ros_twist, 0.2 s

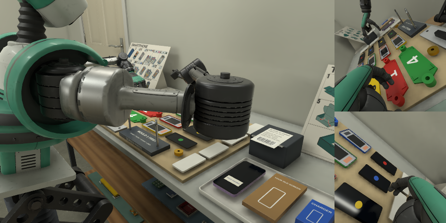R 542 -180 84, 0 -1 -100, 100 -1 0, 79, tips 15 0 125, 24 94 125, 6 93 125, -10 40 66, -22 39 60. L 538 294 53, -1 -17 -98, 1 98 -17, 50, tips 15 -14 124, 24 -80 125, 6 -79 125, -10 -40 66, -21 -39 60. Base. Camera -77 -699 437, 59 72 -37, 77 -64 -3

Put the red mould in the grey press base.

right_twist: {linear: {x: 0.000, y: 0.000, z: 0.000}, angular: {x: 0.00, y: 0.00, z: 0.00}}
right_gripper: {position: 0.079}
right_thumb: {thumb_x: 0.000, thumb_y: 0.000, thumb_z: 0.000}
right_index: {index_x: 0.000, index_y: 0.000, index_z: 0.000}
right_middle: {middle_x: 0.000, middle_y: 0.000, middle_z: 0.000}
right_ring: {ring_x: 0.000, ring_y: 0.000, ring_z: 0.000}
right_little: {little_x: 0.000, little_y: 0.000, little_z: 0.000}
left_twist: {linear: {x: 0.004, y: -0.012, z: -0.042}, angular: {x: 0.00, y: -0.04, z: -0.04}}
left_gripper: {position: 0.046}
left_thumb: {thumb_x: 0.000, thumb_y: -0.014, thumb_z: 0.000}
left_index: {index_x: 0.000, index_y: 0.013, index_z: 0.004}
left_middle: {middle_x: 0.000, middle_y: 0.011, middle_z: 0.000}
left_ring: {ring_x: 0.000, ring_y: 0.000, ring_z: 0.000}
left_little: {little_x: 0.000, little_y: 0.000, little_z: 0.000}
cmd_vel: {linear: {x: 0.000, y: 0.000}, angular: {z: 0.00}}
